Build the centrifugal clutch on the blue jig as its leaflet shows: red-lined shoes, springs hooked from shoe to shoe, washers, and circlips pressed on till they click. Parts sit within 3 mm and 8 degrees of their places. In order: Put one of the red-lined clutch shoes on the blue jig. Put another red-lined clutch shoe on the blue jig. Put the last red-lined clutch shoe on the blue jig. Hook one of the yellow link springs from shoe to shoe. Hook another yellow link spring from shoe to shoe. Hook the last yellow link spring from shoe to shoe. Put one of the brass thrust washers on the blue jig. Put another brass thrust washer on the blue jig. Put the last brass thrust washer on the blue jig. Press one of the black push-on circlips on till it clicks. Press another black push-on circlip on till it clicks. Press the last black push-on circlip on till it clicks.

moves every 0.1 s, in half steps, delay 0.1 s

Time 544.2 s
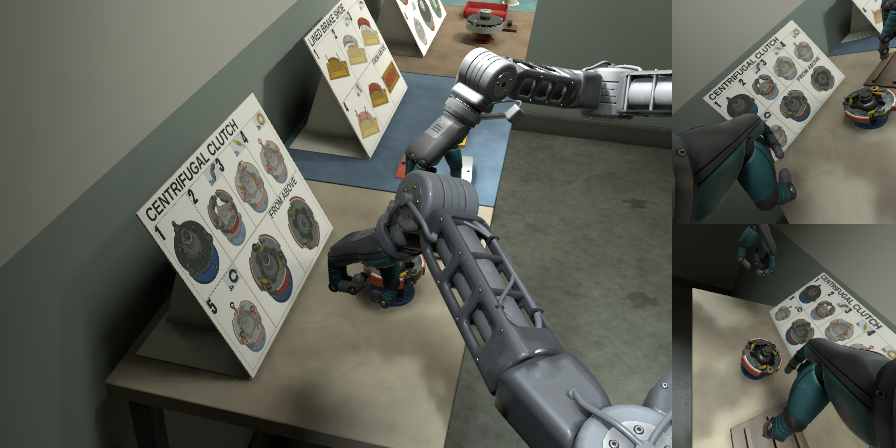C533 R538665528501600500413501450051t515501624i515592625m506544574r490540566e630643592 L508657452500600500580500440007t517469607i518437608m506457574r490460566e558626353

R488538455498476501500
R495544476500486500500e492512490
R498542490
R499536498
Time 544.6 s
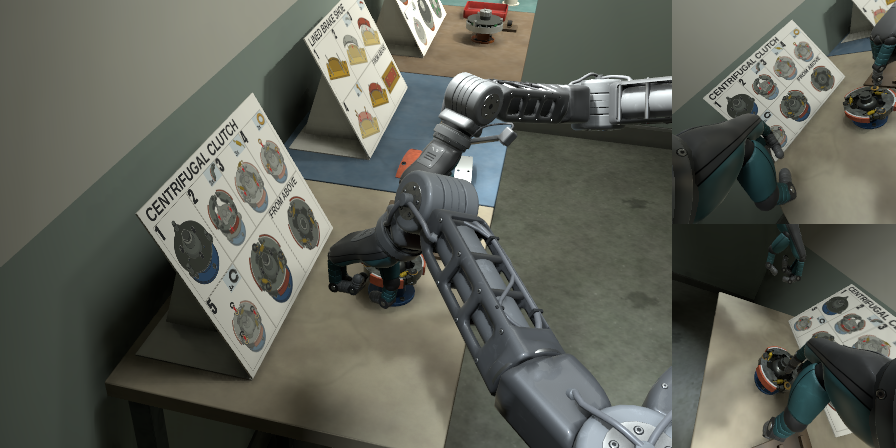C533 R536673519501600500422501437052t515501624i515592626m506544574r490540566e624647587 L508657452500600500580500440007t517469607i518437608m506457574r490460566e558627353

R500522500
hold
hold
hold
hold
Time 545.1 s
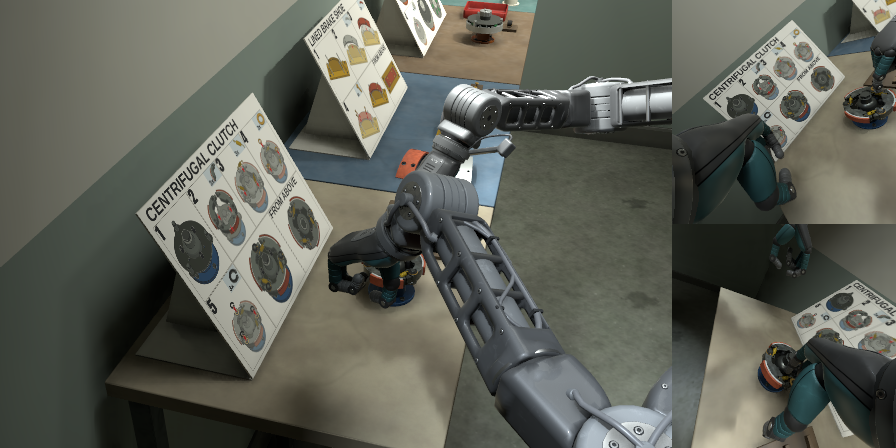C533 R536677519500600500422500438052t515501624i515592626m506544574r490540566e625648587 L508657452500600500580500440007t517469607i518437608m506457574r490460566e558627353

hold
R500498500
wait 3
R500502496497506499500
R503504490495512498500
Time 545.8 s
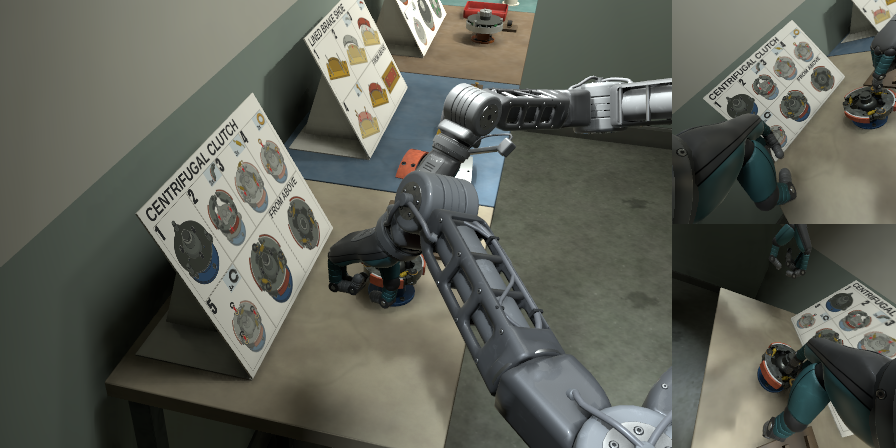C533 R536677519500600500422500438052t515501624i515592626m506544574r490540566e625648587 L508657452500600500580500440007t517469607i518437608m506457574r490460566e558627353

R504506490492516497500
R504506490494518496500
R504506490493518494500
R504504490494516496500
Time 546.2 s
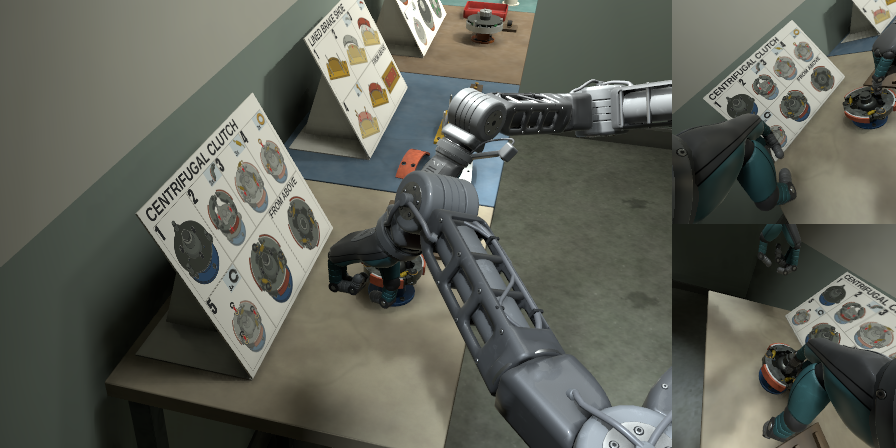C533 R537678517503600495415500448052t515501624i515592626m506544574r490540566e626650586 L508657452500600500580500440007t517469607i518437608m506457574r490460566e558627353

R502504495497510497500
R499504498
R497506499
R497504499
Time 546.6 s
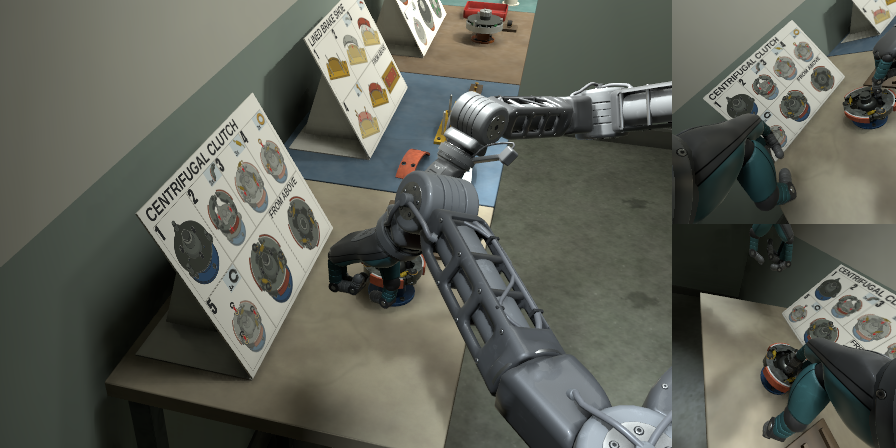C533 R537679516504600493412501453052t515501624i515592626m506544574r490540566e626651586 L508657452500600500580500440007t517469607i518437608m506457574r490460566e558627353

hold
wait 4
R499502498
R497502499
R497504499
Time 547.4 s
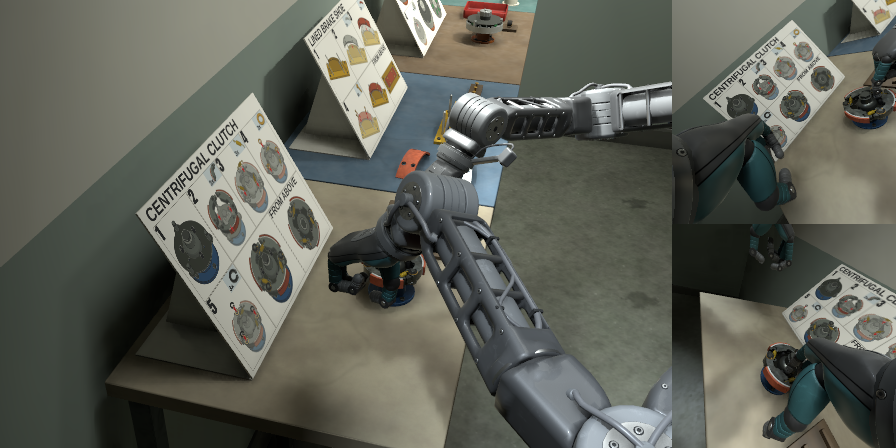C533 R537679515504600493412501453052t515501624i515592626m506544574r490540566e625651585 L508657452500600500580500440007t517469607i518437608m506457574r490460566e558627353

hold
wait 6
R499502498
R497502499
hold
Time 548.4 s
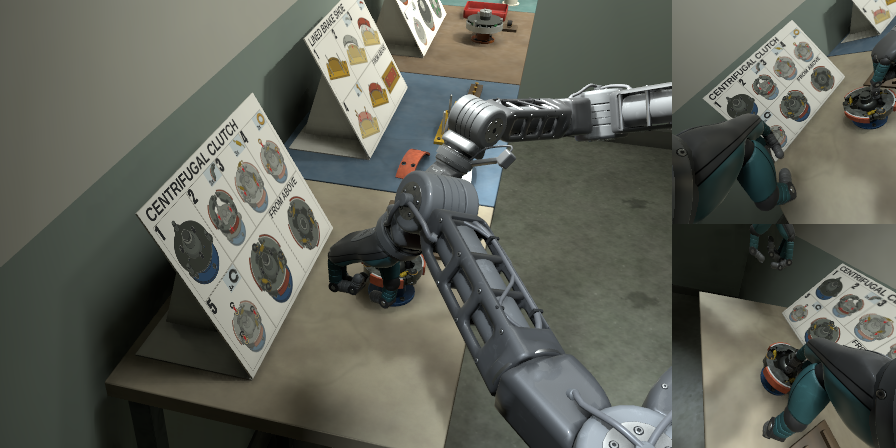C533 R537680515504600493412500453052t515501624i515592626m506544574r490540566e625651585 L508657452500600500580500440007t517469607i518437608m506457574r490460566e558627353

hold
hold
Ri499500500
hold
hold
R500506500
R500508500
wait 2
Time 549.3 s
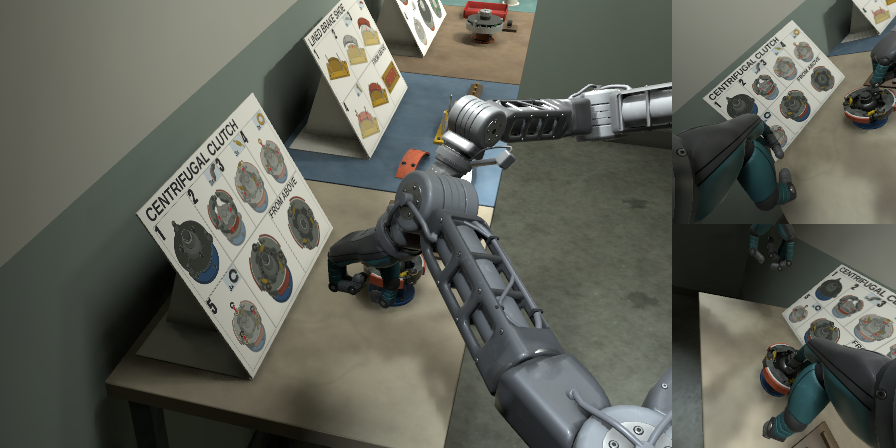C533 R536680515503600492412499452051t515501624i515592626m506544574r490540566e625652585 L508657452500600500580500440007t517469607i518437608m506457574r490460566e558627353

hold
Ri500501499
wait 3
Ri500501500
hold
hold
R502506499
R503506501
R503506501i500501501
R503506501
R504506500
